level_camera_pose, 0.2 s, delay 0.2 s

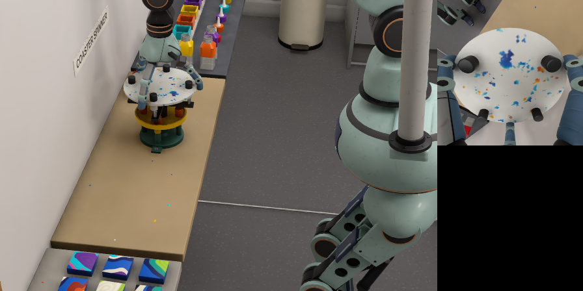R -122 900 1518, -1 100 0, -99 -1 -11, 142, tips 0 -93 139, 81 47 139, -82 47 138. Base. Camera 1840, 1 57 82, 100 -2 0
R470725630499600500401499489142t500500500i500500500m500500500 B500500500

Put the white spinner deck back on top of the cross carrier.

R470725630499600500401499486142t500513506i481490509m520489509
